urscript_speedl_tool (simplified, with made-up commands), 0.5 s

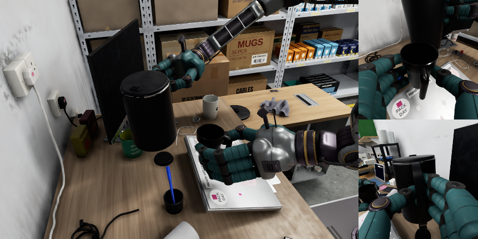R -74 383 779, -49 7 -87, -86 9 50, 0, tips 0 -10 228, 37 7 234, 0 11 234, -37 2 231. L 79 483 559, -84 35 43, 45 0 89, 57, tips 0 45 231, 37 -40 234, 0 -41 234, -37 -38 234. Camera 682, -2 55 83, 100 4 0

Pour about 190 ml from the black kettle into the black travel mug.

right: speedl(in_tool([0.030, -0.053, -0.223, 0.09, -0.17, -0.04]), a=5)
right: rq_move(255)
right: set_thumb([0.000, 0.000, 0.000])
right: set_index([0.000, 0.000, 0.000])
right: set_middle([0.000, 0.000, 0.000])
right: set_ring([0.000, 0.003, 0.004])
left: speedl(in_tool([0.001, -0.004, -0.002, 0.02, -0.04, 0.09]), a=5)
left: rq_move(201)
left: set_thumb([0.000, 0.000, 0.000])
left: set_index([0.000, 0.000, 0.000])
left: set_middle([0.000, 0.000, 0.000])
left: set_ring([0.000, 0.000, 0.000])
